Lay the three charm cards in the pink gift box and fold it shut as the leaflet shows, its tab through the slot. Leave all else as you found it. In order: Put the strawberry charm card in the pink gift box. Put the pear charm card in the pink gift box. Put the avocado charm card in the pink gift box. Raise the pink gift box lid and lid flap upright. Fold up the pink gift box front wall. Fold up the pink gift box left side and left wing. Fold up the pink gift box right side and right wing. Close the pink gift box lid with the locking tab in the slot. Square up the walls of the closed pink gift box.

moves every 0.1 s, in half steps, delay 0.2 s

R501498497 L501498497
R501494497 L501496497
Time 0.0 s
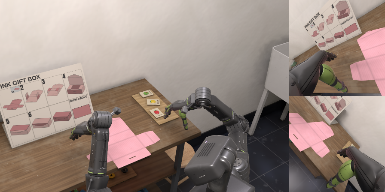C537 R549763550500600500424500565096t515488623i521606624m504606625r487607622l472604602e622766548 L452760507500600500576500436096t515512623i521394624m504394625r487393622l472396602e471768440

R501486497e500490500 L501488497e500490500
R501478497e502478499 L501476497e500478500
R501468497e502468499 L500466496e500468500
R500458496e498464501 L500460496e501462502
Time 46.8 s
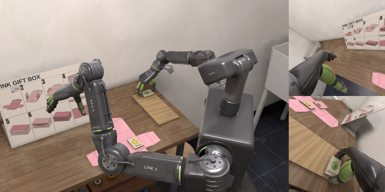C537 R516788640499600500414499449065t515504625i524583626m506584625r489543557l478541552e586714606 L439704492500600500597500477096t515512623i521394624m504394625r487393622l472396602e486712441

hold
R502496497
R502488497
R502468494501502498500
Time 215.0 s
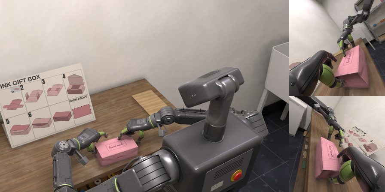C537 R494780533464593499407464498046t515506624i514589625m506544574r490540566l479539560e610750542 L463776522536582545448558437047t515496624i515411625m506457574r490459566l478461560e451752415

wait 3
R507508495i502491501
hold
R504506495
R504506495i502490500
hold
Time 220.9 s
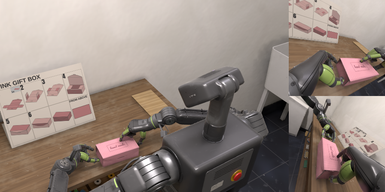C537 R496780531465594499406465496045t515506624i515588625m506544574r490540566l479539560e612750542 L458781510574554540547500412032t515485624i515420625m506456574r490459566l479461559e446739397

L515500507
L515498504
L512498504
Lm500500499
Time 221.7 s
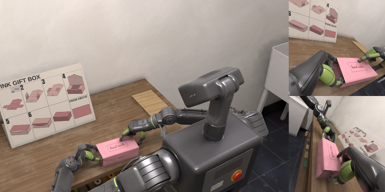C537 R496780531465594499406465496045t515506624i515588625m506544574r490540566l479539560e612750542 L462782513574554540547500412032t515486624i515421625m506456574r490460566l479461560e446740399

Lt500512499
Lt500511499i500493500
Lt500512499i500491500
Ri500499501 Lt499513499i499490499
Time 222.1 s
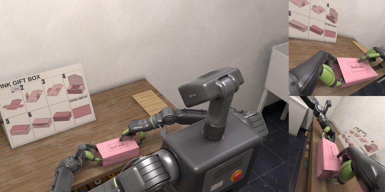C537 R496780531465594499406465496046t515506624i515589624m506544574r490540566l479539560e612750542 L462782513574554540548500412038t515490624i516418626m506456574r490460566l479461560e446740399

Lt499513499i499488499
Lt500513499i499487499
Lt500514499i499486499
Ri500498500 Li499485499
Lt500516498i499484498
Li499483498
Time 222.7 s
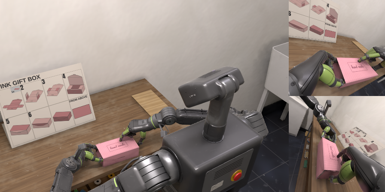C537 R496780531465594499406465496046t515506624i515589625m506544574r490540566l479539560e612750542 L462782513574554540547500412039t515491625i515418626m506456574r490460566l479461560e446740399

Lt500517497i499482497
Ri500498501 Lt499518498i499480497
Li499479497
Lt500519497i499478496
Li499477496
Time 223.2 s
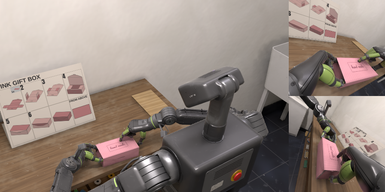C537 R496780531465594499406465496045t515506624i515588626m506544574r490540566l479539560e612750541 L462782513574554540547500412039t515491625i515418626m506456574r490460566l479461560e446740399

Lt500520496i499476496
Lt501520496i499475495
Li499474495
Lt503519497i499473495
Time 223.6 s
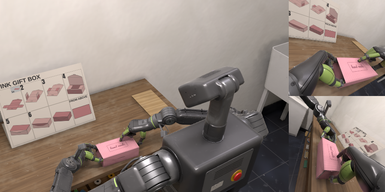C537 R496780531465594499406465496045t515506624i515588626m506544574r490540566l479539560e612750542 L462782512574554540547500412039t515491624i515417626m506456574r490460566l479461560e446740399

Lt503517497i499472494
Ri501499499 Lt500508499i499489499
Lt499504501i499503500r500500499l500500499
Lt500490501i501520498m500500498r500500497l500500498
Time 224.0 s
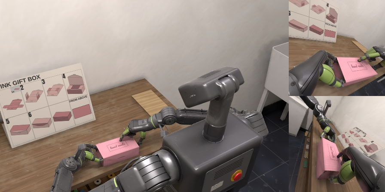C537 R496780531465594499406465496045t515506624i514588626m506544574r490540566l479539560e612750542 L462782512574554539547500412038t516489623i516416625m506456574r490460566l479461560e446740399

Lt501474498i503532494m500500497l501500497
Lt502468494i504531492m500500497r500500497
Ri501497501 L501496496t499509500i498483502m500500502r500500502l500500502
R503498500500500500500 L503498500m500500502r500500502l500500502
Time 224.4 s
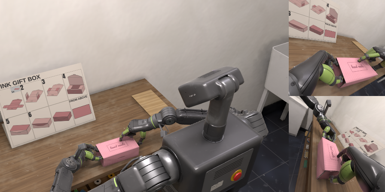C537 R496780531465594499406465496046t515506624i515589625m506544574r490540566l479539560e612750541 L462782513574554540547500412009t516473623i517441622m506456572r490460564l479461558e446740399

Lt499520503i497476504m500500502
Lt500508501m500500501r500500501
Lt500504500
Ri500498500
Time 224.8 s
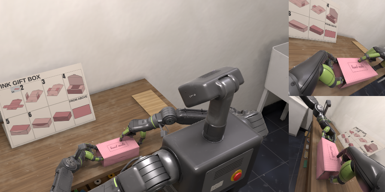C537 R496780531465594499406465497045t515506624i516588625m506544574r490540566l479539560e612750541 L462782513574554540547500412033t515486624i515420625m506457573r490460565l479461559e446740399

hold
L501496498t501500500
L500494497i500499500
L498494496t500499501
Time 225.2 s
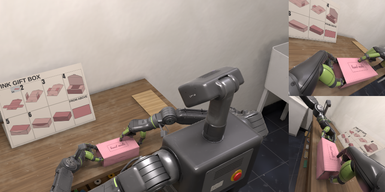C537 R496780531465594499406465496045t515506624i515588625m506544574r490540566l479539560e612750542 L462782513574554540547500412036t515489624i515419626m506457574r490460566l479461559e446740399

L497496498t500499500
L497496498t500499500
hold
hold
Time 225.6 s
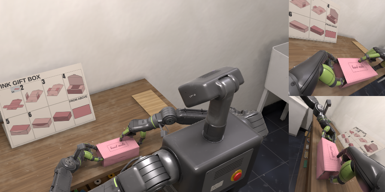C537 R496780531465594499406465496045t515506624i515588625m506544574r490540566l479539560e612750542 L461782512574554540547500412036t515488624i515419626m506457574r490460566l479461559e446739399

Ri500498500
hold
Ri499498501 Lt500507500i500493500
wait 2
Lt500504500i500496500
Li500495500
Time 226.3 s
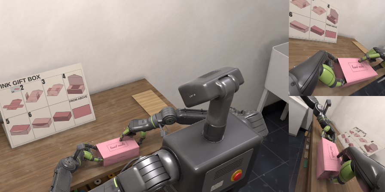C537 R496780531465594499406465496045t515506624i514588626m506544574r490540566l479539560e612750542 L461782512574554540547500412041t515492624i515415626m506457574r490460566l479461559e446739399

Lt500505500
Ri501499499 Li500494499
Lt500506500i500493499
hold
Lt500507499i500492499
hold
Lt500508499i500491499
Ri501498501
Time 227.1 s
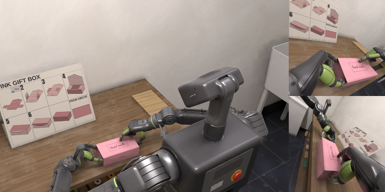C537 R496780531465594499406465496045t515506624i515588625m506544574r490540566l479539560e612750542 L461782512574554540547500412042t515492625i515414625m506457574r490460566l479461559e446739399

Lt501509499i501491499
hold
Lt501512499i501487499
Lt500512499i500487499
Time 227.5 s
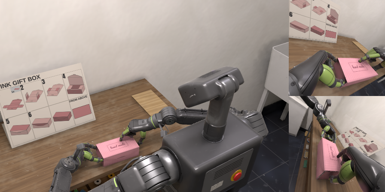C537 R496780531465594499406465497045t515506624i515588625m506544574r490540566l479539560e612750542 L461782512574554540547500412043t515493624i515414625m506457574r490460566l479461559e446739399

Ri501499500 Lt501513499
Li500486498
Ri501500500 Lt501514499i500485498
Lt501515498
Li499484497
Ri500500501 Lt500516497i499483497
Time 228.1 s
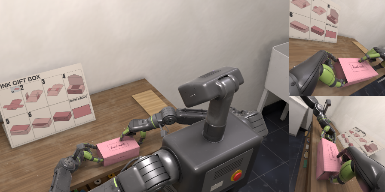C537 R496780531465594499406465497045t515505624i515587625m506544574r490540566l479539560e612750542 L460782512574554540547500412044t515494625i516413626m506457574r490460566l479461559e446739398

Ri499500500 Lt501515497i499487497
Lt500498500i500506501
Rt500503501 Lt499491502i500511502
Rt500508500i500494500m500500498r500500498l500500498 Lt499490502i500510502
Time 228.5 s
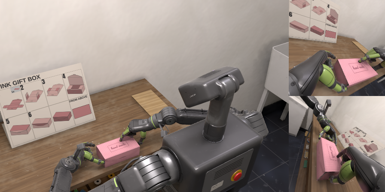C537 R496780531465594499406465496046t515505624i515588626m506544574r490540566l479539560e612750541 L461782512574554540547500412067t516509622i515397623m506457574r490460566l479461559e446739399

Rt500509500m500500497r500500497l501500497 Lt499493501
Rt500506500i500495500m500500497r500500497
Rm500500497r500500497l501501497 Lt500494501i500506501
Rm500500497r500500497 Lt500487501i501514500m500500497r500500497l500499498
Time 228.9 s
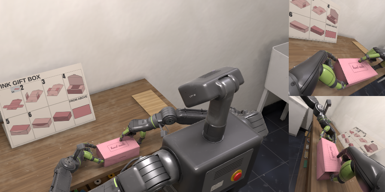C537 R496780531465594499406465496039t515512624i515587625m506544572r490540564l479539558e612750542 L461782512574554540547500412053t515500624i515408625m506457574r490460566l479461559e446739399

Rr500501498 Lt501482501i502518500l501500497
Rt501500500i501497500 Lt500486501i501513500m500500497r500500497l501500497
R504498498m500500501r500501501l500500501 L500496497t500490500i501508500m500500497r500500497l501500498
R507494501500500500500m500500502r500500502 L494494495t500493500i500506500m500500497r500500497l500500498
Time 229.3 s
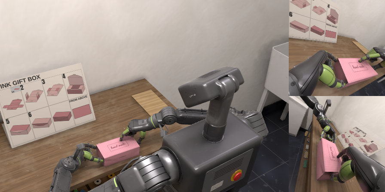C537 R496780531465594499407465496038t515513625i514587625m506544569r490540561l479540555e612750542 L461782512574554540547500412047t515497625i515413626m506457571r490460563l479461557e446739399

R513484503500500503500t500495500i500500501l500500502 L485492490m500500497r500500497l500500498
R519474505t500493500i500502500m500500505r500500502 L477488484t500494500i500505500m500500497r500500497l500500498
R533466506501502506500m500500504r500500502l500500502 L470480477499500502500t501496500i501503500m500500497l500499498
R551458509500502510500r500500502 L463472469t501498500i501501500m500499498r499499499
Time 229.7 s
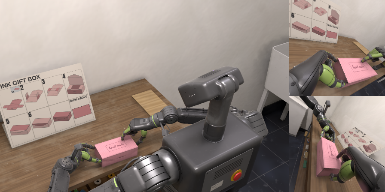C537 R497778532464593499407464497040t515510625i515586626m506544571r490541563l479540557e613750542 L458781510574554540547500412047t515497625i515412626m506456568r491460560l479461554e446739398

R564454509500502513500r500500502 L460462461499500502500t500499500m500499500r499498500l500499500
R571452510500504513500l500499501 L457452454t500501500i500499500m500500502r500499502l500500502
R571450510500504510500t499500500 L460448451499500504500t500499500i500499500m500501504r500500503l500500503
R568452510500504510500 L461450452t500501500i500496500m500501508r500501507l500501506
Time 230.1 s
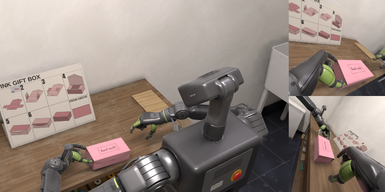C537 R508769534457590500410457498045t516506625i515588625m506544574r490541566l479540559e625746542 L449774503573555539548500412047t515496625i515413626m506456566r490459559l479460553e445734393

R496502499500500500500 L505502504500500500500m500500506
R467524494 Lm500500504r500501503l501501503
Lr500500501
Lm500500501
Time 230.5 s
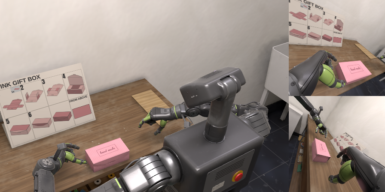C537 R514765535454589500411454500045t515506625i515588625m506544574r490541566l478539559e636741541 L447770499573556539547500412049t515497625i515409626m506457573r490460566l478461559e445727388

hold
R508496496 L505494497
R534476501499502504500 L486476476
R567452509500502510500 L464452452499500502500
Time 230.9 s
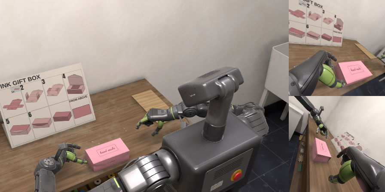C537 R514765535454589500411454500045t515506625i515588625m506544574r490541566l478539559e633742541 L446770499573556539548500412049t515497625i515409626m506457574r490460566l479461560e445729389

R558460504 L471458459
R526484500500500503500 L492480484
hold
hold
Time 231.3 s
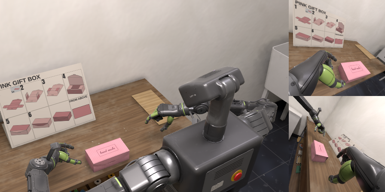C537 R524758536450587501413450501045t515506625i515588625m506544574r490541566l478539559e645735540 L441763492572557539548500412049t515497625i515409626m506457574r490460566l479461560e445721384

hold
hold
R504498498
hold
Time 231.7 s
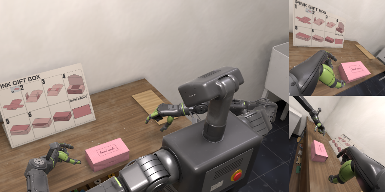C537 R523758537450587501413450501045t515506625i515588625m506544574r490541566l478539559e645735539 L440763492572557539548500412049t515497625i515409626m506457574r490460566l479461560e445721384

hold
hold
hold
R503498500
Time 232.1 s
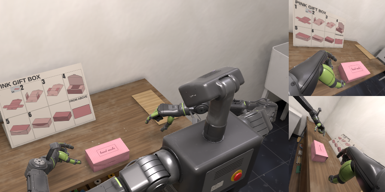C537 R524758537450587501413450501045t515506625i515588625m506544574r490541566l478539559e645735539 L440763492572557539548500412049t515497625i515409626m506457574r490460566l479461560e445721384

hold
hold
hold
hold
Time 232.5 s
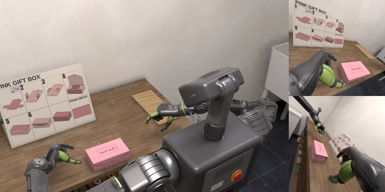C537 R524758537450587501413450501045t515506625i515588625m506544574r490541566l478539559e645735539 L440763492572557539548500412049t515497625i515409626m506457574r490460566l479461560e445721384

hold
hold
hold
hold
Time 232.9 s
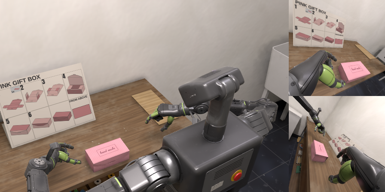C537 R524758537450587501413450501045t515506625i515588625m506544574r490541566l478539559e645735539 L440763492572557539548500412049t515497625i515409626m506457574r490460566l479461560e445721384

done
